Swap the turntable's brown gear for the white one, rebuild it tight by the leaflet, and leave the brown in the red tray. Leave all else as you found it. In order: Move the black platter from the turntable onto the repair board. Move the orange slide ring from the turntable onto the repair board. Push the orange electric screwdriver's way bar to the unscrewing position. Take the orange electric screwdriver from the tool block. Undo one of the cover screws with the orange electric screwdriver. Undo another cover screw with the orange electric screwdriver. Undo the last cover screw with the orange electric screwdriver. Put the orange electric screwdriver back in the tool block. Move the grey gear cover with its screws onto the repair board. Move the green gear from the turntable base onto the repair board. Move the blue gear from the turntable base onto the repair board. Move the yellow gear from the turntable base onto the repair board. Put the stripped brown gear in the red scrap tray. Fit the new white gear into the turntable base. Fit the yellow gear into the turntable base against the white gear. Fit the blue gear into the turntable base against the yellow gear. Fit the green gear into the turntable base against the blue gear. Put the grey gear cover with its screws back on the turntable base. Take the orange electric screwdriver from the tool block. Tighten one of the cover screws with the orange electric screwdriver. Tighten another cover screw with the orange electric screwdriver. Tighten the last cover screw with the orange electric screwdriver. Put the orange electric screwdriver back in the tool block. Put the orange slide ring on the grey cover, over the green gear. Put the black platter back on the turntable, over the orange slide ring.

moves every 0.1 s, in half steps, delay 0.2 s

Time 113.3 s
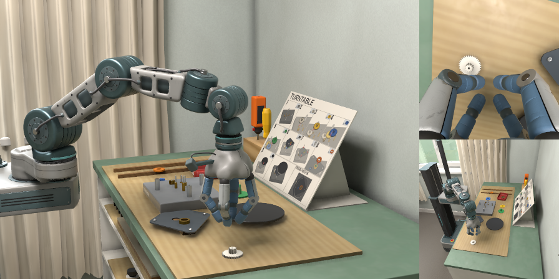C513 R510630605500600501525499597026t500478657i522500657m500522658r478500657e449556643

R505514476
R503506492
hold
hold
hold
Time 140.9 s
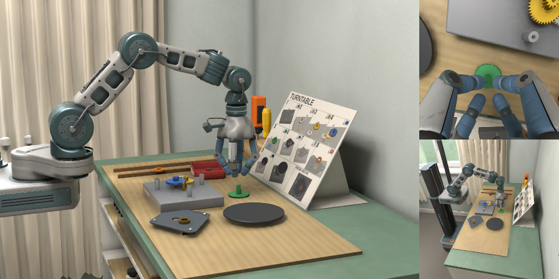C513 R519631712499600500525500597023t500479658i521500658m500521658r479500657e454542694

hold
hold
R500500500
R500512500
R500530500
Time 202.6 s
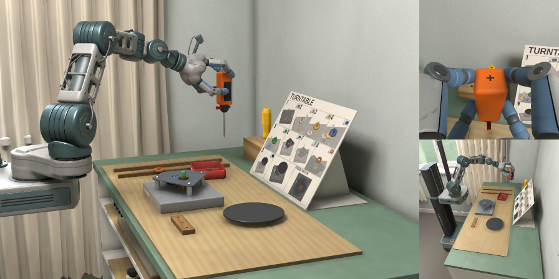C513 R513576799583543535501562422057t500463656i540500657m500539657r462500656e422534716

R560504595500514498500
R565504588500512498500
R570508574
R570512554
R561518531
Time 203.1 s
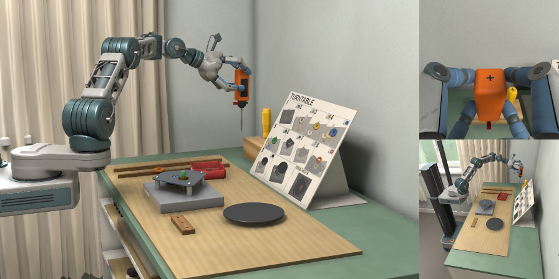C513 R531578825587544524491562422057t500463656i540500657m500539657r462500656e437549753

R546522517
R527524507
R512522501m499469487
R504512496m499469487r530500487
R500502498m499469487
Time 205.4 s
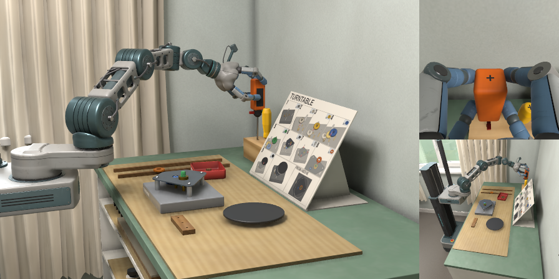C513 R542589829587542524491562422057t500463656i540500657m500539657r462500656e444557760

R500542500m498469487
R498538500m498469487
R498532498m498469487
R498524500m498469487
R500518500m498469487
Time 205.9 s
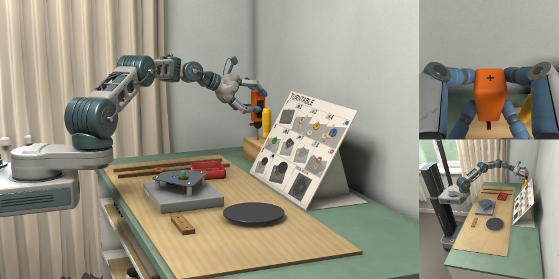C513 R542599830587542524491562422057t500463656i540500657m500539657r462500656e444562760

R500512498m498469487
Rm498470487
Rm498470487
Rm498469487
Rm498469487
R500498500t500514495i477500492m498477491r523500491
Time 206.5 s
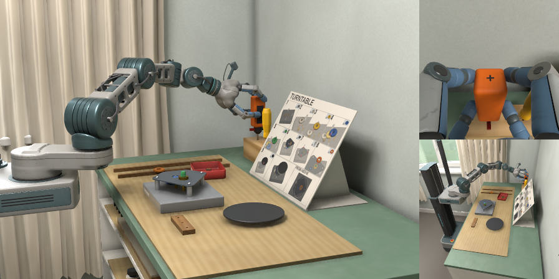C513 R542602829587543524491562422058t500463656i540500657m500539657r462500656e445564760

Rt500505499i492500498m499492498r508500498
Rt500499500i501500500m500501500r499500500
Rt500497500i503500500m500503500r497500500
Rt500495500i505500500m500505500r496500500
Rt500488501i511500500m500511500r489500501
Rt500487501i512500500m500512500r487500501
Rt500493501i507500500m500507500r492500501
Ri501500500m500502500r497500500
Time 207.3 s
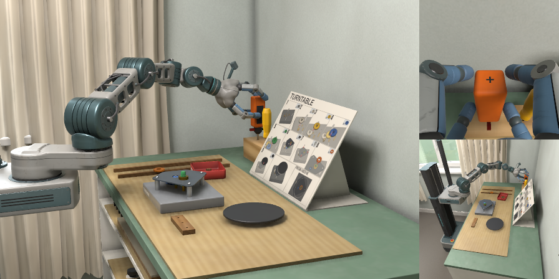C513 R542602830587542524491562422076t500453657i548500657m500548657r453500657e445564760

Rm500499500
Rr501500500
hold
R496498500
R479488494
R455478487
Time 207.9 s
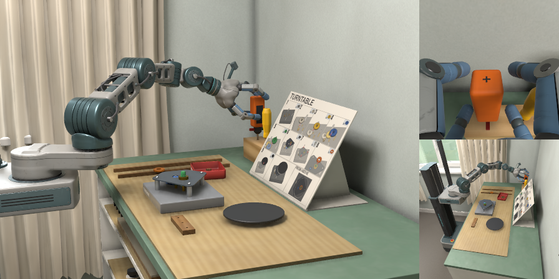C513 R542602829587543524491562422084t500448658i552500657m500552657r449500657e444563760

R430466478
R414460474498498500500t500506500i494500500m500494500r506500500
R419468471486492502500t500512500i488500500m500488500r512500500
R431482470471484505500t500512500i488500500m500488500r512500500
R445496472459476507500t500511500i488500500m500488500r511500500
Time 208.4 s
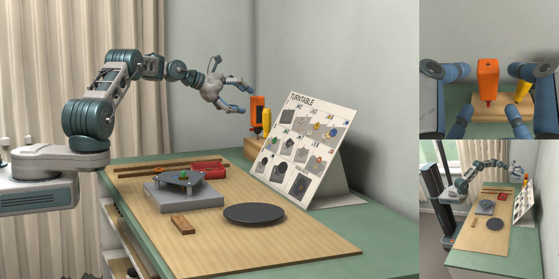C513 R524594824587543525494560420073t500454658i547500657m500547658r454500658e434554751

R451504472453470507500t500505498i492500498m500492498r508500498
R455510471451466507500t500504500i496500500m500496500r504500500
R457514471451464507500t500506499i492500498m500492498r508500498
R459516471453462509500t500513496i482500494m500482494r518500494
R459520471453460509500t500502499i497500499m500496499r504500499
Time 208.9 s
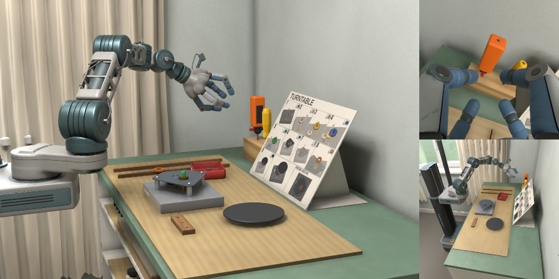C513 R510596817577558527516523404049t500466657i534500657m500534657r466500657e429543741

R463522470455458507500t500495502i506500503m500506503r494500503
R465524470457456505500i510500504m500510504r489500504
R465524470459456506500r493500502
R463524470459456507500
R463524470461454508500
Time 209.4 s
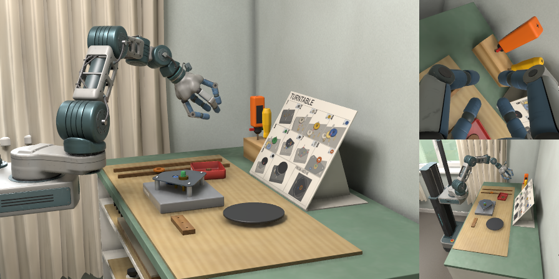C513 R500602809563573527552487416048t500466657i533500657m500533657r466500657e428537732

R465524470463452508500m500501500
R465522470465450508500
R465522468465450508500
R463522468467448506500
R463522470467448506500
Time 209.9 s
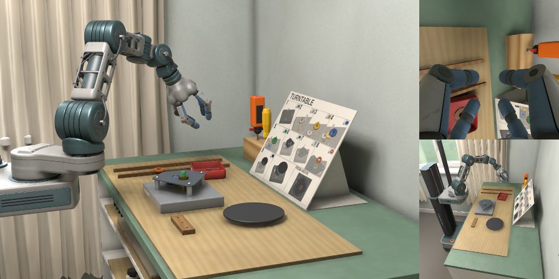C513 R489609801546586524583468455050t500466658i534500657m500534658r465500657e428533725

R463520470469446509500e500498482
R463520470471446509500e502502486
R463518468473444509500
R461518470475444511500
R463518470475444511500
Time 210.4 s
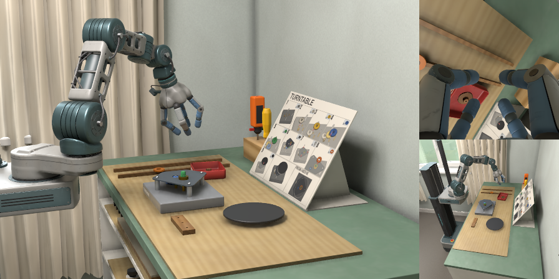C513 R479614793529594518594469510050t500466658i534500657m500534658r465500657e427532721

R463518468477444511500
R461518470479442512500
R461518470481442512500
R463520470480442514500
R463524470482442514500
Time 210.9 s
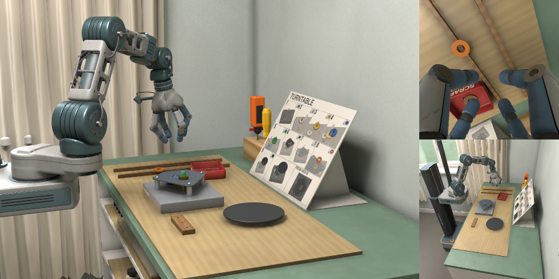C513 R468619784513599509577485562050t500466658i534500657m500534658r465500657e428531718

R463532470487448513500
R465538472489460511500
R474544479493478507500
R485546488498492504500
R494530495
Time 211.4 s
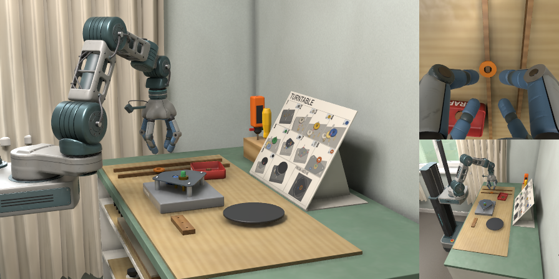C513 R459628777501600500547500588050t500466658i534500657m500534658r465500657e429532719

R498510498
hold
hold
R500520500
R500540500
R500544500e506518515
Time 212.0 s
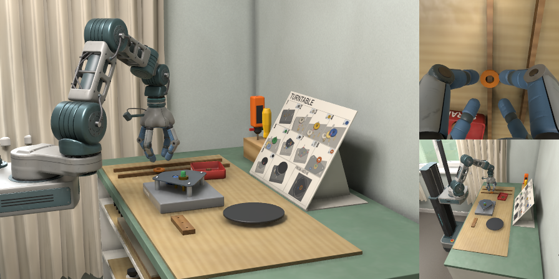C513 R458632776500600500546500589050t500466658i534500657m500534658r465500657e429532720

R500536500t500501500m500499500e503520508
R500526498t500504499i495500499m500495499r505500499e503512506
R500516500t500502500i498500500m500498500r503500500
R500508500t500503499i495500499m500496499r504500499
Rt500499500i500500501m500500501r500500501
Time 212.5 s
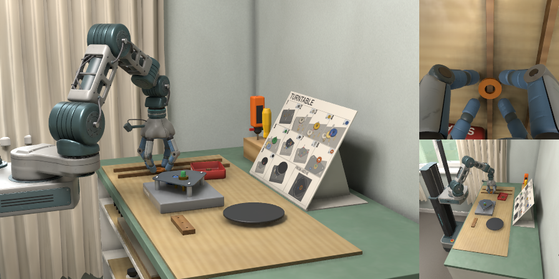C513 R458642776500600500546500589045t500468657i532500657m500532657r467500657e431536723

R500500500t500499500
Rt500503501i496500501m500496501r504500501
R500500500i495500500m500494500r505500500
Rt500505500i494500499m500494499r506500499
Ri498500499m500498499r502500499
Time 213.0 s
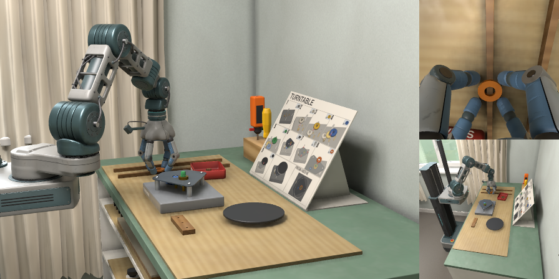C513 R458643776500600500546500589041t500470658i529500658m500530658r470500658e431536723

Rt500503499i494500498m500495498r505500498
Rt500506497i490500496m500490496r510500496
Rt500508497i487500495m500487495r513500495
Rt500507497
hold
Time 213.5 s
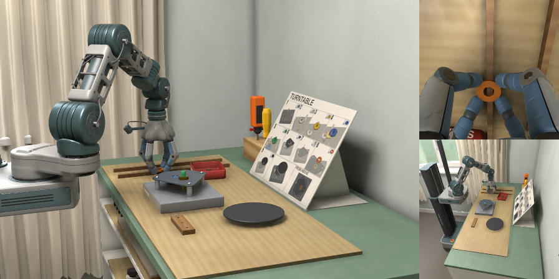C513 R458643776500600500546500589034t500473657i526500657m500526657r473500657e431536723

hold
R500480498
R503460490
R510452467
R519456442
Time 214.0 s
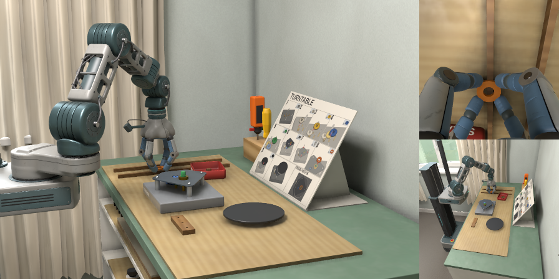C513 R458640776500600500546500589033t500474657i526500657m500526657r473500657e431536723

R525464420
R531470405
R531474399
R532476397
R532478397
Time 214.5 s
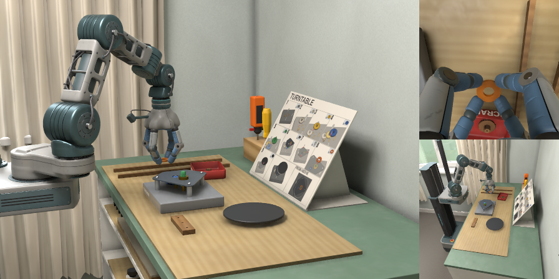C513 R464630757500600501546499589033t500474657i526500657m500526657r473500657e427529708

R534478397
R532476397
R531476399
R531478399
R531478399
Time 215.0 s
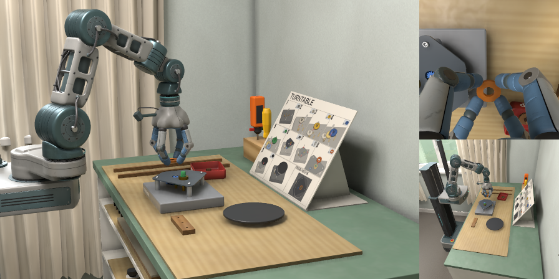C513 R473623727500600501546499589033t500474657i526500657m500526657r473500657e421525688

R531478405e486504462
R528482413
R522496432
R515508455
R508516479
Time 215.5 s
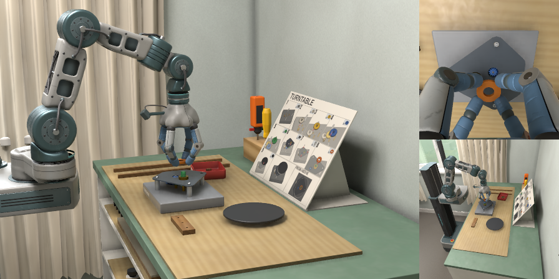C513 R479618704500600501546500589033t500474657i526500657m500526657r473500657e418525680

R501518490
R500512498
hold
hold
hold
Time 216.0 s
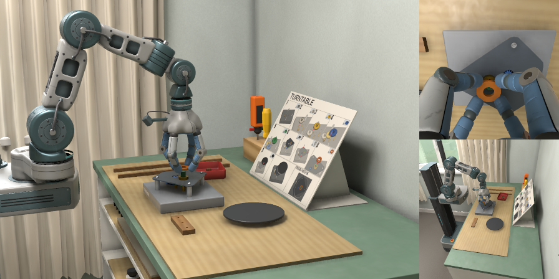C513 R481622700500600500546500589033t500474657i526500657m500526657r473500657e419526679

hold
hold
R500500502
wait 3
R500504498
R498508498
R498510498
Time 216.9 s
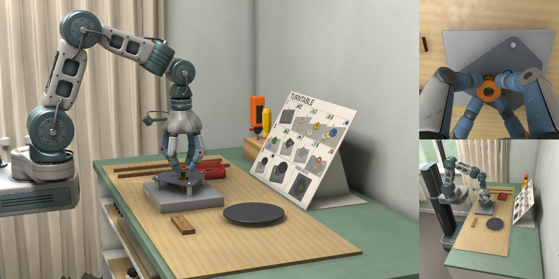C513 R481622700500600500546500589033t500474657i526500657m500526657r473500657e419526679

R500512500
R500514500
R500512500
R500506500
hold
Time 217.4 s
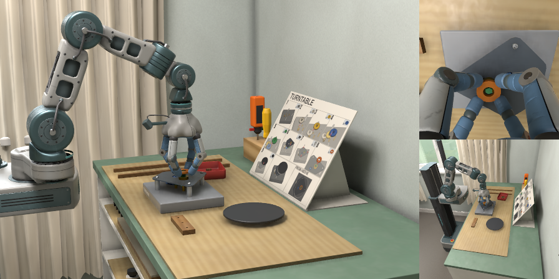C513 R480625700500600500546500589033t500474657i526500657m500526657r473500657e420526679

hold
R500502500
R500504502
R500506502
hold
R500504500
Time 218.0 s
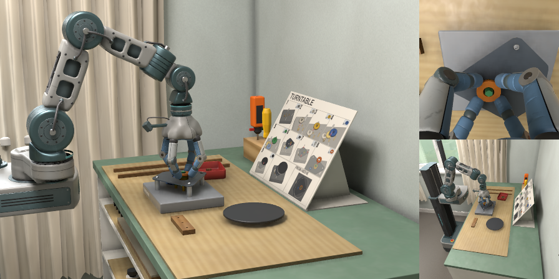C513 R481626700500600500546500589033t500474657i526500657m500526657r473500657e421526680

hold
R500502500
hold
hold
R500498498
R500494498
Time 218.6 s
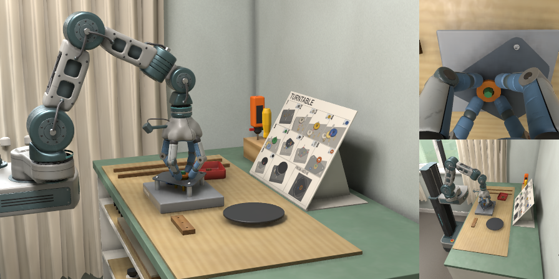C513 R481627700500600500546500589033t500474657i526500657m500526657r473500657e421527680

R500496498
R500500500
R500504500
R500504500
Rt500506498i488501495m499488495r512501495
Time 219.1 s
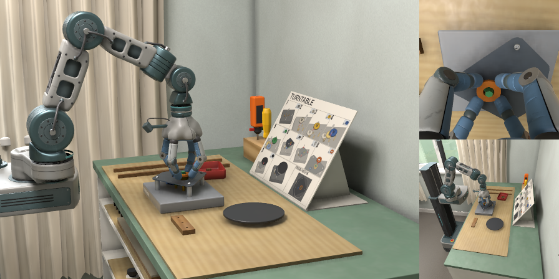C513 R481627700500600500546500589033t500474657i526500657m500526657r473500657e421526680

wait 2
R500498502
R500494502
R500496502
R500500500
R500504500
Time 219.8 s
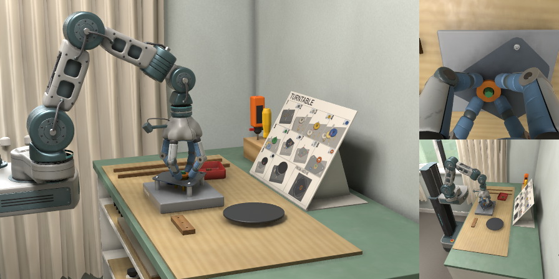C513 R481626700500600500546500589033t500473657i526500657m500526657r473500657e421526680

R500504500
hold
hold
Rt500504498i491501496m499491496r509501496
Rt500501500i497500499m500497499r503500499
Rt500499500i501500500m500501500r499500500
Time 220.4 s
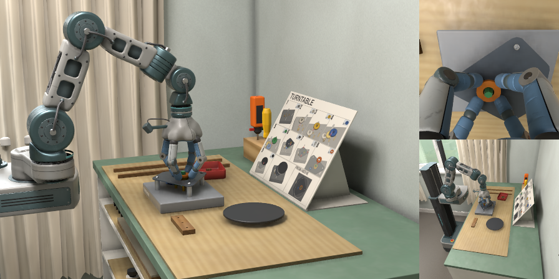C513 R481627700500600500546500589035t500472657i526500657m500526657r473500657e421526680

Rt500497500i503500500m500503500r497500500
Rt500495500i505500500m500505500r495500500
Rt500493500i508500500m500508500r493500500
Rt500496500i506500500m500506500r495500500
hold
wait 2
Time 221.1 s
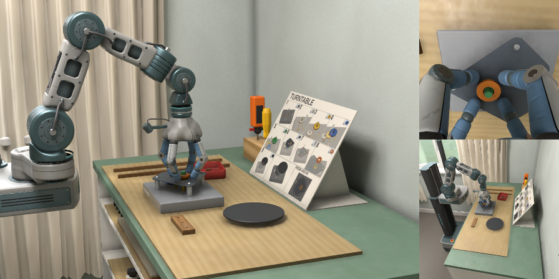C513 R481627700500600500546500589050t500466657i534500657m500534657r465500657e421526680

R500496500
R500480500
R500462500
R504456496
R509462493t500494500i506500500m500506500r494500500
R517472488t500482500i518500500m500518500r482500500
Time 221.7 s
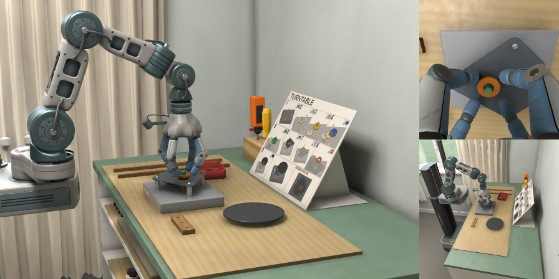C513 R481622700500600500546500589050t500466657i535500657m500535657r465500657e418525679

R524480483t500471500i529500500m500529500r471500500
R527488479t500465500i535500500m500535500r465500500
R529494477t500464500i537500500m500536500r464500500
R531498475t500472500i531500500m500531500r469500500
R531502475i520500499m500520499
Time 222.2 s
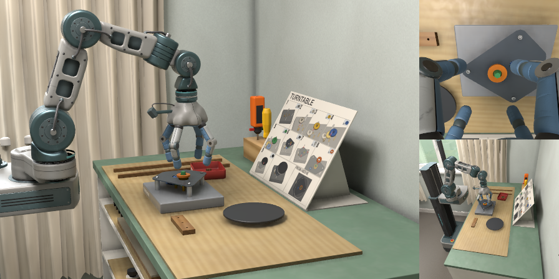C513 R486616696500600500546500589119t500430658i567500658m500567658r433500658e421526678

R531502477t500493499m500510499r490500499
R531502477
R531502477
R531504477
R531504477
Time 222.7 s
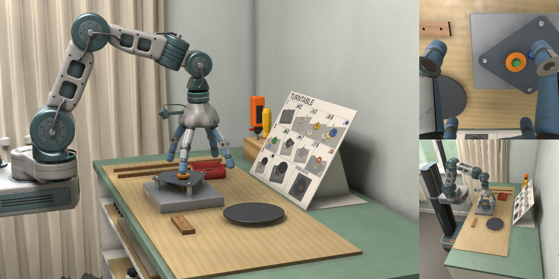C513 R494616689500600500546500589160t500407657i593500658m500593658r407500658e427528677

R531504475
R531504475
R531504477
R529504477
R529502477e521518490
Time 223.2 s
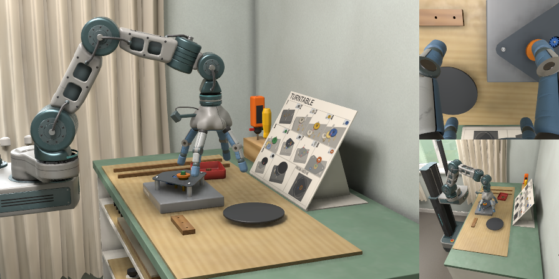C513 R502617683500600500546500589160t500407657i593500658m500593658r407500658e434531676

R531504475
R531504475
R531504477
R531504477
R529504475
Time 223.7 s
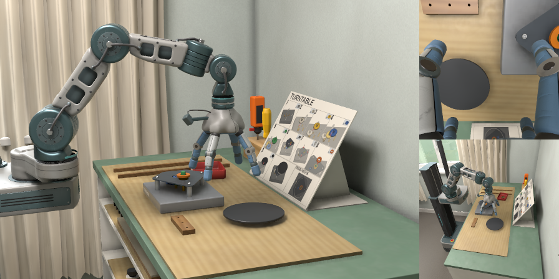C513 R510618676500600500546500589160t500407657i593500658m500593658r407500658e441536674

R529506477
R530506479
R531506477
R529508475
R529510477
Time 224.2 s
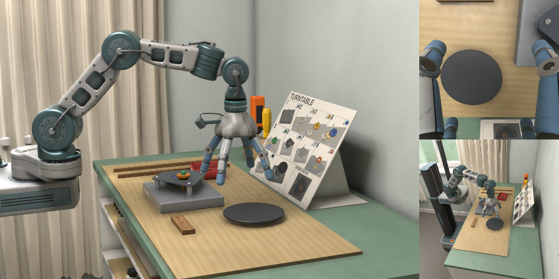C513 R518619670500600500546500589160t500407657i593500658m500593658r407500658e448540673

R529514477
R528518481
R522524482
R515526488
R509518493
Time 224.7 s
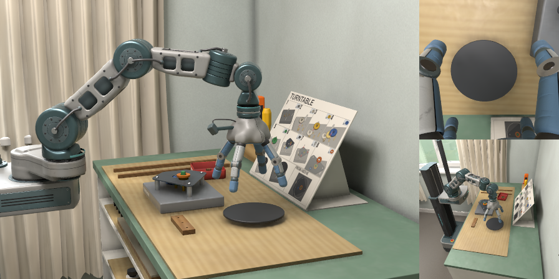C513 R525622664500600500546500589160t500407657i593500658m500593658r407500658e454545671

hold
hold
hold
R498522500
R498544500
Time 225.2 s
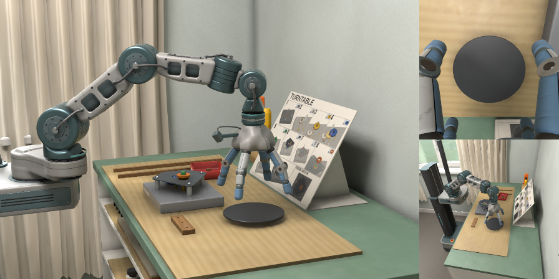C513 R527626663500600500546500589160t500407657i593500658m500593658r407500658e457547671

R500558500
R500560500
R498550500
R500536500
R500524500
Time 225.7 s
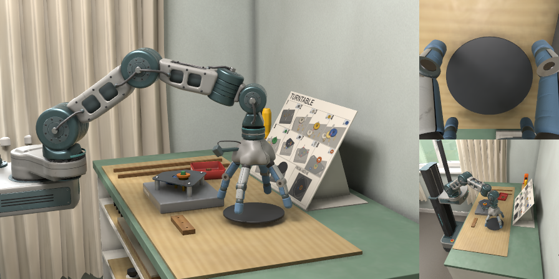C513 R527638663500600500546500589160t500407657i593500658m500593658r407500658e459551670

R500518500
R500508500
hold
hold
Rt500505500i495500500m500495500r505500500
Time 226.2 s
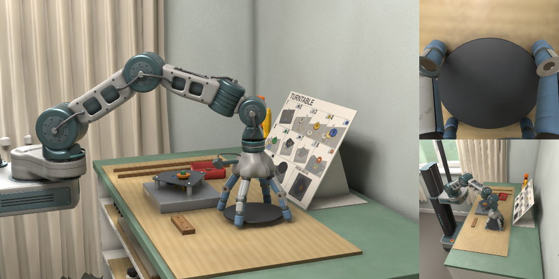C513 R527643663500600500546500589160t500408657i592500658m500592658r408500658e460553670

hold
Rt500505500i496500500
Rt500505500i496500500m500496500r504500500
Ri496500500m500496500r504500500
Rt500500501i501500500m500498500r504500500
Rt500505502i493500502m500493502r506500502
Rt500511503i484500504m500485504r514500504
Rt500515503i477500505m500478505r520500505
Rr520500504
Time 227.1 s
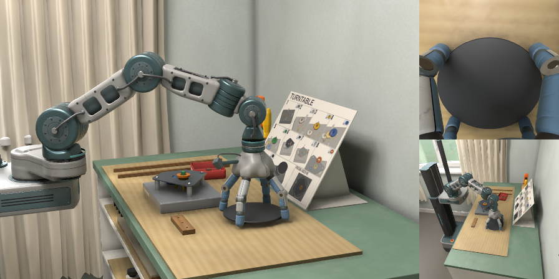C513 R527643663500600500546500589152t500415658i586500658m500586658r415500658e460553670

Ri479500504
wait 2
R500480500e492498497
R498458502
R494440503
R487434511
R469442527
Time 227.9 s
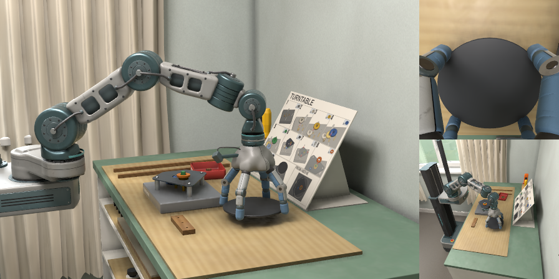C513 R527636663500600500546500589152t500415658i586500658m500586658r415500659e458550670

R445454542
R428462554
R421466562
R418468563
R416470565
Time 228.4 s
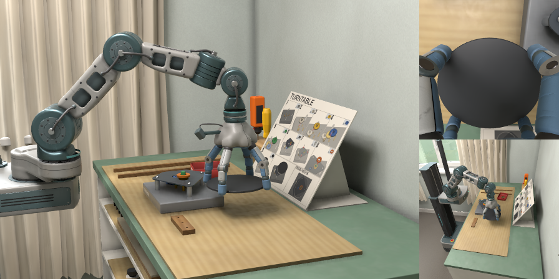C513 R514625673501600500546500589152t500415658i586500658m500586658r415500659e447540673

R416476565
R416480565e433474509
R420484564
R427488556
R445496546
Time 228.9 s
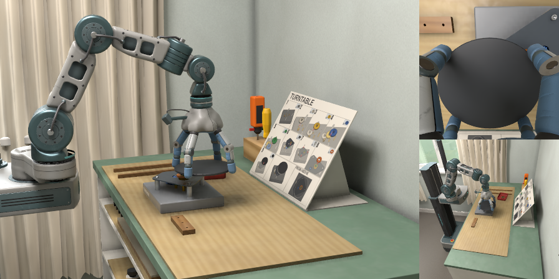C513 R493618690501600499546500589152t500415658i586500658m500586658r415500659e427529677

R460502532
R476508519
R487512511
R493510505
hold
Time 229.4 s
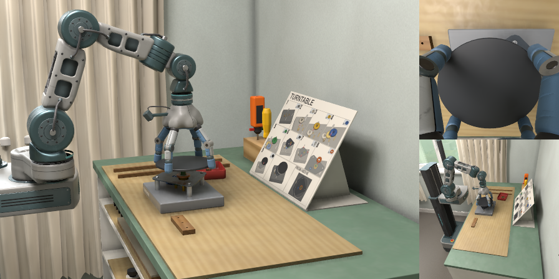C513 R481619699500600500546500589152t500415658i586500658m500586658r415500659e418525679

R500498500
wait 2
R500500500
R500502500
R500506500
R500508500
